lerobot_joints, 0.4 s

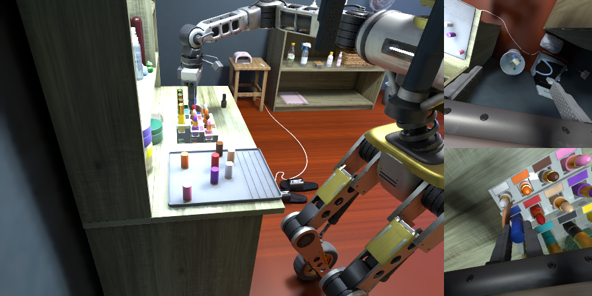R joints 94 67 -105 85 -87 79 -137, 461 -419 79, 0 0 -100, 43 90 0, 19. L joints 134 37 -107 72 -60 110 -144, 460 241 406, 0 0 -100, 0 100 0, 110. Torso joints 332. Base. Camera 680 458 469, -30 -79 -53, -94 33 5
{"right_j1.pos": 94.1, "right_j2.pos": 66.8, "right_j3.pos": -104.6, "right_j4.pos": 85.3, "right_j5.pos": -87.4, "right_j6.pos": 79.2, "right_j7.pos": -136.7, "right_grip.pos": 17, "left_j1.pos": 133.9, "left_j2.pos": 36.6, "left_j3.pos": -106.7, "left_j4.pos": 72.5, "left_j5.pos": -59.7, "left_j6.pos": 110.4, "left_j7.pos": -143.8, "left_grip.pos": 100, "t1.pos": 332.1, "forward.pos": 0.0, "left.pos": 0.0, "turn_left.pos": 0.0}

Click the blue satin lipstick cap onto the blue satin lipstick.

{"right_j1.pos": 94.0, "right_j2.pos": 66.7, "right_j3.pos": -104.6, "right_j4.pos": 85.1, "right_j5.pos": -87.4, "right_j6.pos": 79.3, "right_j7.pos": -136.8, "right_grip.pos": 31, "left_j1.pos": 133.9, "left_j2.pos": 36.6, "left_j3.pos": -106.7, "left_j4.pos": 72.5, "left_j5.pos": -59.7, "left_j6.pos": 110.3, "left_j7.pos": -143.8, "left_grip.pos": 100, "t1.pos": 332.5, "forward.pos": -0.2, "left.pos": 0.0, "turn_left.pos": 0.0}
